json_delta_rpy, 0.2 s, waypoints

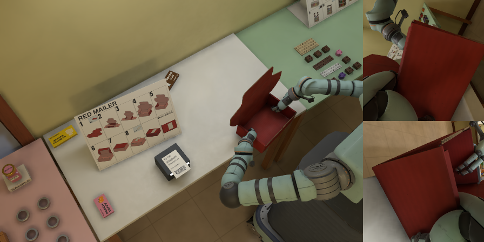R 450 -117 800, 46 -8 -88, -5 99 -11, 4, tips 10 32 105, 18 48 102, 4 50 102. L 431 117 813, 49 -18 -85, -10 96 -26, 5, tips 10 -30 102, 18 -46 102, 4 -49 102. Base. Camera 6 855 2404, 38 -31 -87, -66 -76 -1

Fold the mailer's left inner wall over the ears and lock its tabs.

{"right": {"position": {"x": 0.1, "y": 1.8, "z": -6.1}, "rotation": {"roll": 0.1, "pitch": -0.6, "yaw": 0.2}, "grip": 0.00, "thumb": {"thumb_x": 6.7, "thumb_y": 34.4, "thumb_z": -19.8}, "index": {"index_x": -1.0, "index_y": -10.9, "index_z": -4.4}, "middle": {"middle_x": 0.2, "middle_y": -2.4, "middle_z": -0.4}}, "left": {"position": {"x": 1.5, "y": -3.2, "z": -2.4}, "rotation": {"roll": 6.1, "pitch": 0.8, "yaw": -0.3}, "grip": 0.00, "thumb": {"thumb_x": 5.0, "thumb_y": -10.0, "thumb_z": -3.0}, "index": {"index_x": -1.0, "index_y": 1.0, "index_z": -0.5}, "middle": {"middle_x": 0.0, "middle_y": 1.5, "middle_z": -1.4}}}
